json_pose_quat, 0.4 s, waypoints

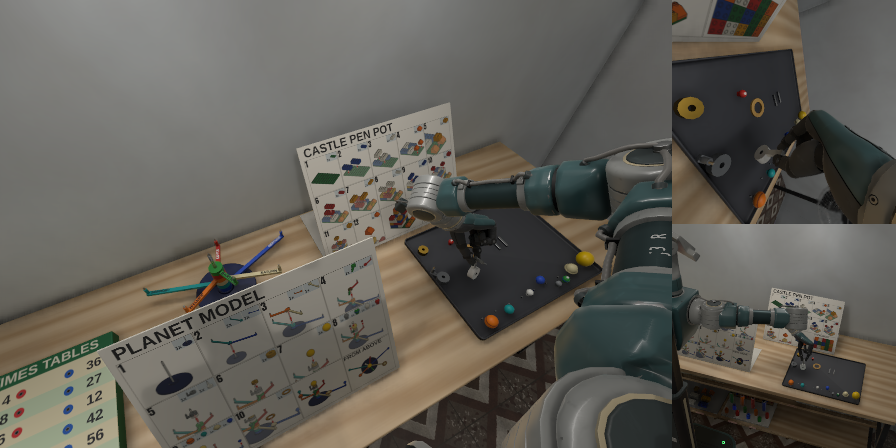R 373 -493 87, -59 -12 -80, 28 -96 -6, 0, tips 16 37 125, 17 56 126, 6 45 65, -10 42 58, -22 41 52. Base. Head -24 50. Camera 123 -37 701, 59 -26 -77, -41 -91 0
{"arm": {"position": [0.373, -0.493, 0.087], "rotation": [0.016, 0.938, 0.142, -0.315], "gripper": 0.000, "thumb": [0.016, 0.037, 0.125], "index": [0.017, 0.056, 0.126], "middle": [0.006, 0.045, 0.065], "ring": [-0.010, 0.042, 0.058], "little": [-0.022, 0.041, 0.052]}, "base": [0.000, 0.000, 0.000], "head": [-0.419, 0.872]}

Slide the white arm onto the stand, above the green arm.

{"arm": {"position": [0.365, -0.508, 0.089], "rotation": [0.081, 0.876, 0.208, -0.427], "thumb": [0.018, 0.046, 0.122], "index": [0.018, 0.048, 0.123], "ring": [-0.010, 0.042, 0.057]}}
